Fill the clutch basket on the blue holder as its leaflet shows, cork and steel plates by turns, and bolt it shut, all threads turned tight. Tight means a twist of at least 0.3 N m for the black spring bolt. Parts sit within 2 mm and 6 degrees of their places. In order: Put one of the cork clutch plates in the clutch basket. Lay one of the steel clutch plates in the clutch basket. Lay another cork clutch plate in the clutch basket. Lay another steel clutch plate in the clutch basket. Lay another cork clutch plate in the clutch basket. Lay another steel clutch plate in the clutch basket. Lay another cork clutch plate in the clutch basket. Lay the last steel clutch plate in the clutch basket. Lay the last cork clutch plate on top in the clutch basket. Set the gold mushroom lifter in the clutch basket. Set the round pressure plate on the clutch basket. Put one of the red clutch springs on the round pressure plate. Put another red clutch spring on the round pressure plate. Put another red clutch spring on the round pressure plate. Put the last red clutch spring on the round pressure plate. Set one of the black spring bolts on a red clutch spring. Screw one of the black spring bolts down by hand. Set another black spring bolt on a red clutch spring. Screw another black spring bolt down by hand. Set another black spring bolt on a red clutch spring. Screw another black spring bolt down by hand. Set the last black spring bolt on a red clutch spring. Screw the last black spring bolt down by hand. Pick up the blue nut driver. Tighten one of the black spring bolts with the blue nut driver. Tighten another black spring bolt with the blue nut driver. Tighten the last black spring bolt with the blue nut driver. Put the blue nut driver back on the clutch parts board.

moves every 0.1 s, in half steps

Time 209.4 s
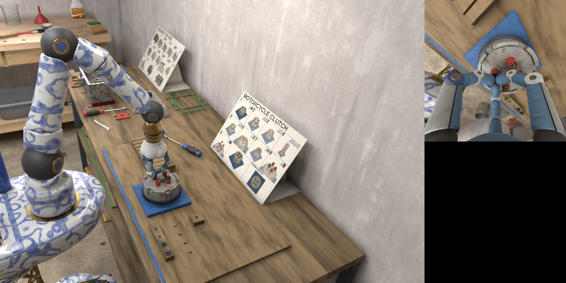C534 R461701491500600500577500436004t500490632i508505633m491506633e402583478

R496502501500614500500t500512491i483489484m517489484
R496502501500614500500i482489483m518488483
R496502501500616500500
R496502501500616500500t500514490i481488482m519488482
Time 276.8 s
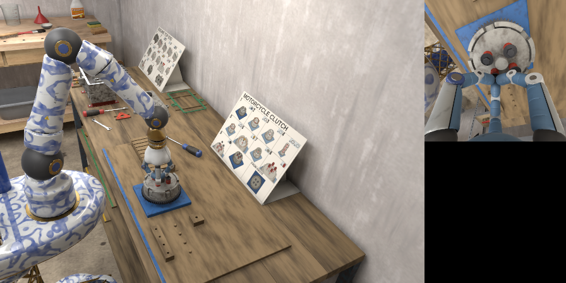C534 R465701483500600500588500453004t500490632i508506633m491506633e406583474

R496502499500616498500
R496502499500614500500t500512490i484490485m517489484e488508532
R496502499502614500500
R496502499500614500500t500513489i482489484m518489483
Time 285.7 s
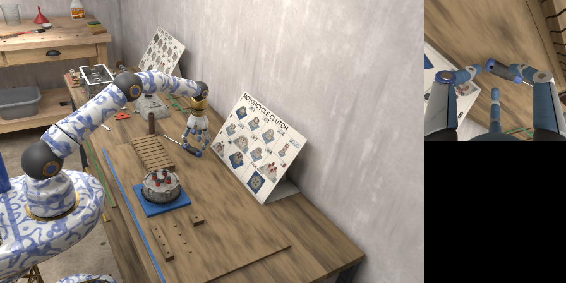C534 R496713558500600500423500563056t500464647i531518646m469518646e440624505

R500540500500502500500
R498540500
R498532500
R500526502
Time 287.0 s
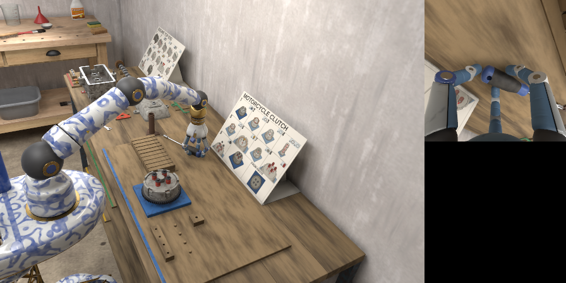C534 R496722558500600500423500564047t500464647i525514648m475515648e441629506

Ri495497501m506496500
Ri494497500m507496500
Ri493497499m507497499
Ri492497499m508497499
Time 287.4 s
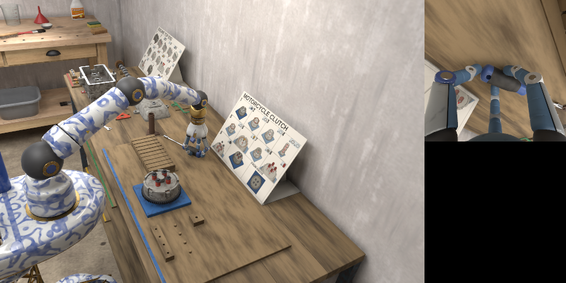C534 R496722558500600500423500564042t500464647i523512649m478512649e441629506

Rm509497498
hold
Rm508498498
R500498500i492499498
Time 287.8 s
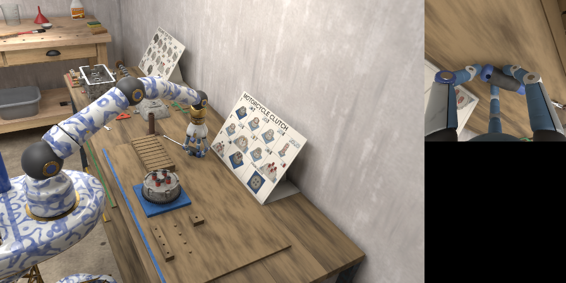C534 R496722558500600500423500564041t500464647i523511650m478511649e441629506

R500484500
R498464501
R495442503
R493428504
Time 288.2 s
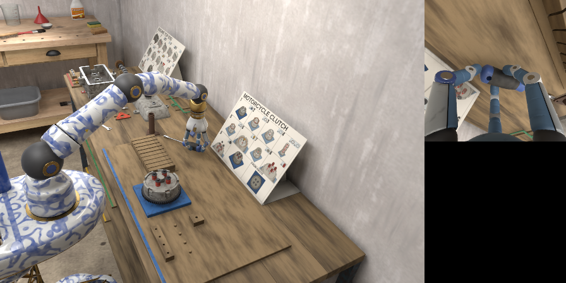C534 R496713558500600500423500564041t500464647i523511650m478511649e440625505

R490422506
R488422505500502500500
R483422502
R476422496501500502500
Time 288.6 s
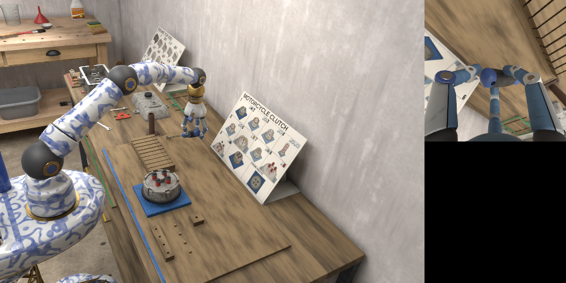C534 R493696559500600500423500564041t500464647i522511650m478511649e436618503

R464424487503500505500
R457428476504500507500
R451430473504500507500
R452434471504500507500e463444466
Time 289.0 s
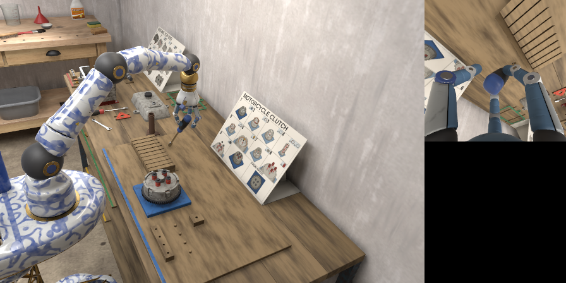C534 R483681555497600504424495564041t500464647i522511650m478510649e430605496

R459444475502500507500
R468456481503500505500
R482476489
hold
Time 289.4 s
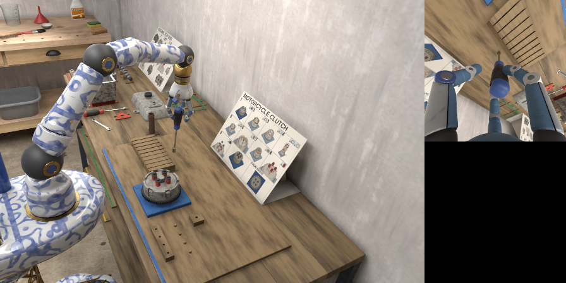C534 R477674551494600506424492564041t500464647i522511650m478510649e424598491

R500500500
R502500500500500502500
hold
hold
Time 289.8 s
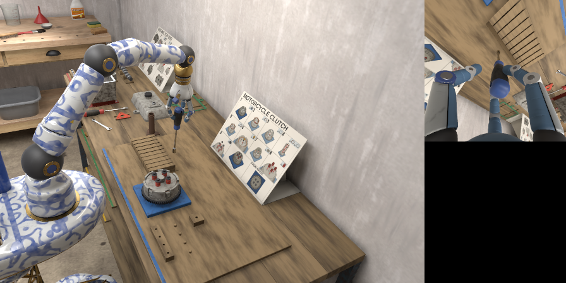C534 R478674551493600505424492564041t500464647i522511650m478510649e425598491

Rt500510500
Rt500508501
Rt500509501
Rt500508500
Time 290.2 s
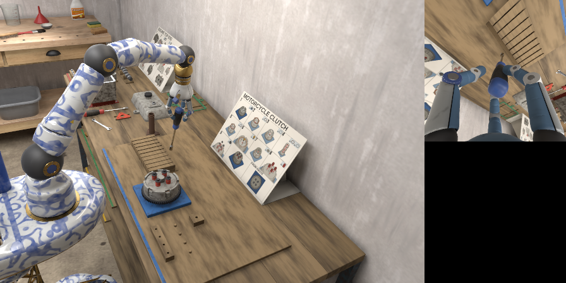C534 R478674552493600505424492564035t500473647i522511650m478510649e425598491

hold
hold
hold
hold
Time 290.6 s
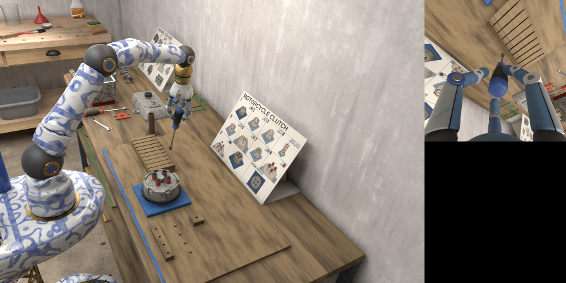C534 R478674552493600505424492564031t500478647i522511650m478510649e425598491

hold
R500512500
R500524500
R500526500
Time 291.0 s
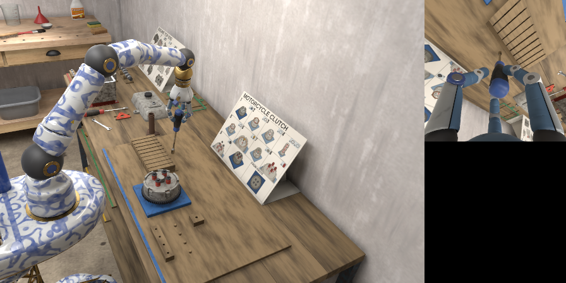C534 R478677552493600505424492564031t500478647i522511650m478510649e425599492

R499520498
R493512496503500503500
R488506497505500505500
R490506498
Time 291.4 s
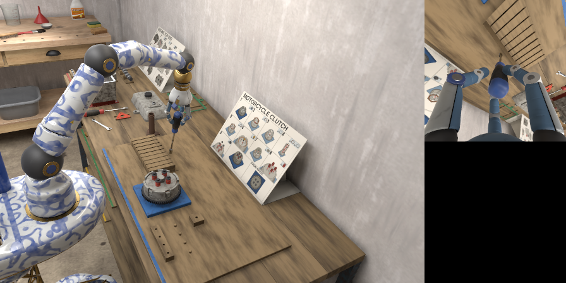C534 R476679551491599508424488564030t500478647i522511649m479509649e425598491

hold
hold
hold
R500504502i504503500m494504500
Ri507504500m493504500
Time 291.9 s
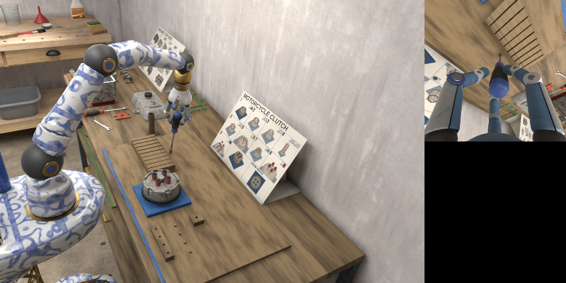C534 R476679551491599508424488564033t500478647i524512649m477510649e425598490

Ri508504500m494504499
R500502500i505503500m495503500
Rt500501500i500501499m499502499
Ri497500498m501501499
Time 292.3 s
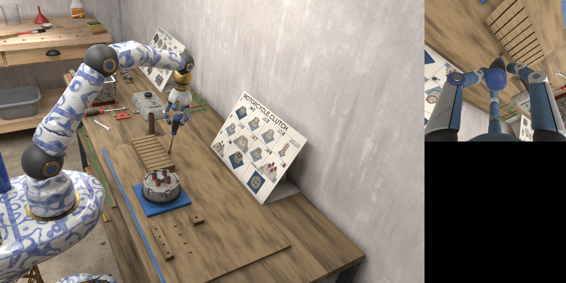C534 R476680551491599508424488564041t500478647i529515649m472514648e425598491

hold
hold
Rm501501500
hold
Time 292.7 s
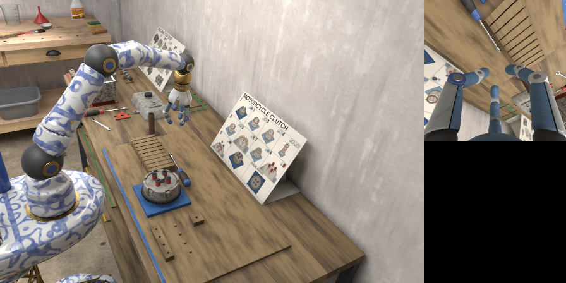C534 R476680551491599508424488564038t500479647i526514647m474514647e425598491

hold
Ri493497501m507497501
hold
Ri493496500m507496500
Ri491495499m509495499
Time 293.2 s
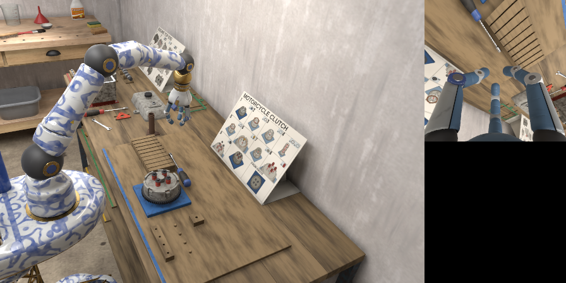C534 R476680551491599508424488564029t500479647i520512648m480512648e425598491

Ri493496498m507496498
hold
Rm502498499
hold
hold
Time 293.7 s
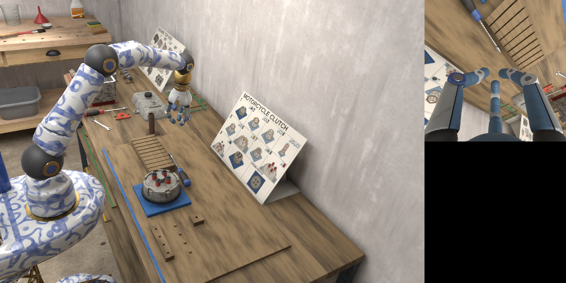C534 R476680551491599508424488564019t500479647i514508646m486508646e425598491

R510504478498504501500t500497500i507504500m493504500
R522510454495512503500t500491500i512507500m488507500
R534514432491518502500t500488499i514508500m486508500
R540516417489522501500
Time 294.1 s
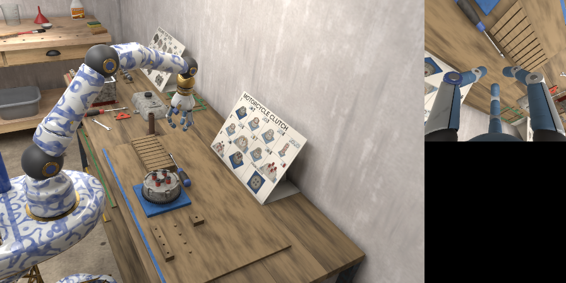C534 R480682543490599505429490570038t500472647i523513646m477513646e426597488

R541518412489524501500t500495500
R544518410489524503500
R544520410487524503500m499501500
R541526413487524503500
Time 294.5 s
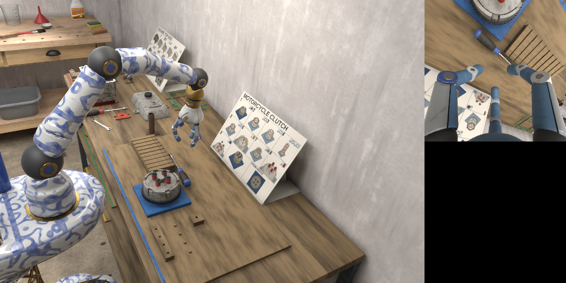C534 R489686524489599499443495582049t500467647i528516646m472516646e430597484

R530544425489522503500
R517566440488520505500e525524508
R506584462490516506500e526530519
R494590482494510507500e526534521
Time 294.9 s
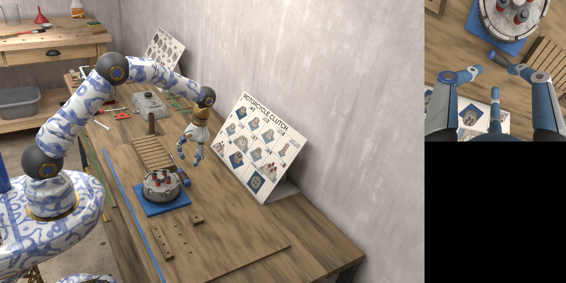C534 R493699511484599493455499590050t500467647i528516646m472516647e436602485

R490574491497506505500
R491552496497504503500
R494526499
hold
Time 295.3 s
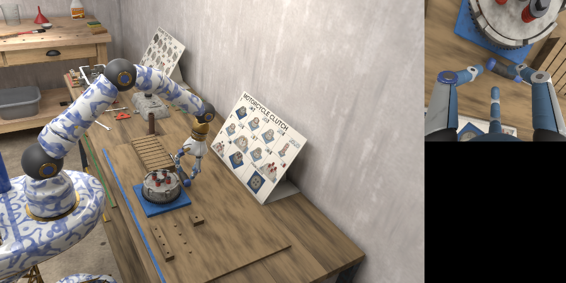C534 R491711509481598491459500591050t500467647i528516646m472516647e439607487

hold
hold
R498516501
R494532500
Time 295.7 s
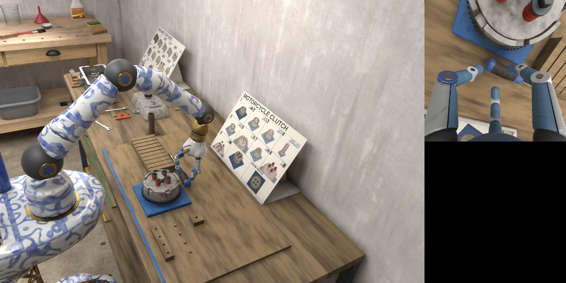C534 R491712509481598492458500591050t500467647i528516646m472516647e439607487

R494540500
R494536500
R494530499
R494524499
